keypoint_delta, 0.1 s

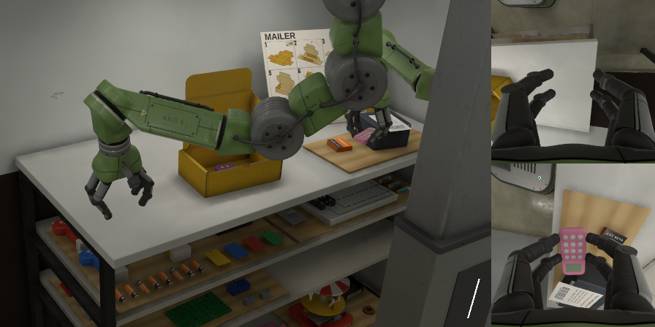R 389 736 1676, 0 100 1, -77 0 64, 36, tips 19 -26 146, 18 26 146, -18 26 146, -18 -26 146. L -203 715 1195, 3 96 27, -84 17 -51, 59, tips 19 37 146, 18 -38 146, -18 -38 146, -18 38 146. Base. Camera 826, 3 45 89, 100 -8 0

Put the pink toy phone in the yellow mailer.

R487470496492500509511501484t500516495i500477493m500477492r500523492 L500500500496501498504499502t500500500i500500500m500500500r500500500 B500500500
